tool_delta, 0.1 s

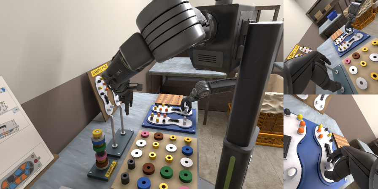R 259 529 940, 0 100 1, -52 -1 85, 24, tips 11 21 104, 20 57 105, 5 57 105, -9 35 48, -18 35 43. L -63 334 629, 0 100 0, -14 0 -99, 38, tips 13 -5 104, 12 -73 105, 5 -36 63, -9 -33 55, -18 -33 50. Base. Camera 572, -1 40 92, 100 3 0

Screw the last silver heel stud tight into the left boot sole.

R500501499500500441502t501499500i500501500m500501500r500500504l500499503 L500500500500500500499t500501500i500499500m500500500r500500500l500500500 B500500500
